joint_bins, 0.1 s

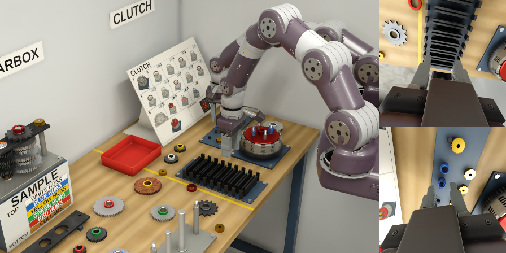R joints 10 68 14 52 0 47 68, 582 -282 61, -1 0 -100, -98 -21 0, 30. L joints -25 37 19 96 0 28 17, 427 14 135, -1 0 -100, -14 -99 0, 45. Torso joints 855. Base. Camera -35 1343 1019, 36 -79 -50, -91 -41 0

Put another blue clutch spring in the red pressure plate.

128 134 127 124 128 127 128 80 128 128 128 128 128 128 128 122 128 128 128 128
